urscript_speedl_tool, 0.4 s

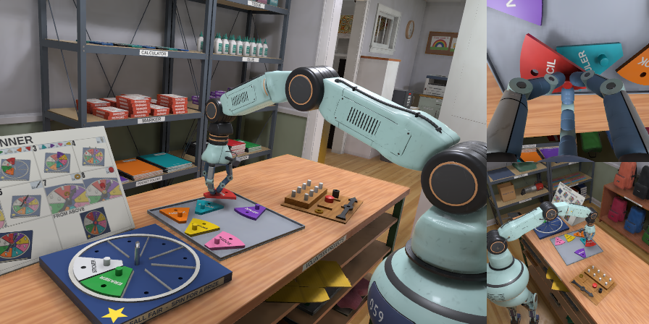R -49 439 1200, 0 100 0, -98 0 -22, 9, tips 0 -13 146, 10 6 146, -11 6 146. Base. Camera 502, 3 27 96, 100 -10 0

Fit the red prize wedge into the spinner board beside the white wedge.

speedl(in_tool([0.106, 0.087, -0.025, 0.00, 0.01, -0.68]), a=5)
rq_move(255)
set_thumb([0.000, 0.000, 0.000])
set_index([0.000, 0.000, 0.000])
set_middle([0.000, 0.000, 0.000])
set_base([0.000, 0.000, 0.000])
